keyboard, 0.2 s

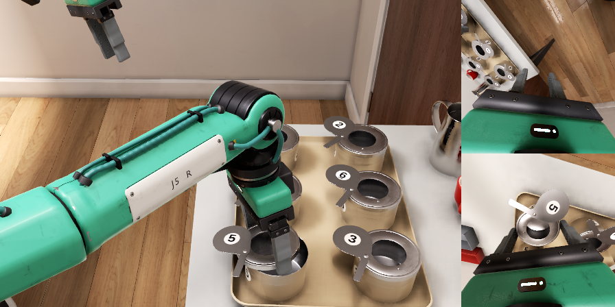R 49 590 536, 16 98 -8, -37 13 92, 91. L -199 467 857, 31 94 -13, -60 30 74, 44. Camera 663, 0 63 78, 100 0 0

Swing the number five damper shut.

R> r16 w1 i2 l1 x12
